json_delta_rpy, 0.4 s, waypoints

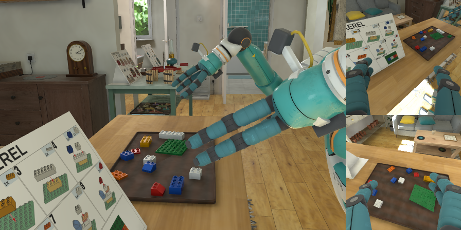R 376 -470 238, 78 -6 -63, -6 -100 2, 112, tips 0 -65 146, 12 64 147, -12 64 147. L 426 86 281, 42 -70 -58, -86 -51 -2, 126, tips 0 75 145, 12 -74 147, -12 -74 147. Base. Camera 590 458 423, -19 -94 -27, -98 20 -3

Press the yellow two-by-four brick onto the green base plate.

{"right": {"position": {"x": 40.7, "y": -24.5, "z": -26.4}, "rotation": {"roll": 14.5, "pitch": 1.2, "yaw": -9.7}, "grip": 0.68, "thumb": {"thumb_x": 0.0, "thumb_y": 10.7, "thumb_z": -0.2}, "index": {"index_x": 0.0, "index_y": -17.4, "index_z": -0.3}, "middle": {"middle_x": 0.0, "middle_y": -17.4, "middle_z": -0.3}}, "left": {"position": {"x": 0.1, "y": 0.0, "z": 0.0}}}
